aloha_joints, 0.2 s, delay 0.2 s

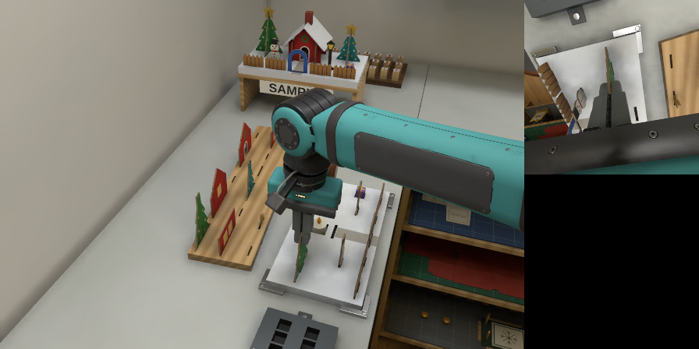R joints -3 -26 126 0 80 63, 388 16 919, 0 0 -100, 87 50 0, 2. Camera -29 444 1497, 62 -51 -60, -64 -77 -1
[-0.047, -0.455, 2.202, 0.001, 1.393, 1.098, 0.02]

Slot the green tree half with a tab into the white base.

[-0.045, -0.455, 2.210, 0.000, 1.384, 1.096, 0.00]
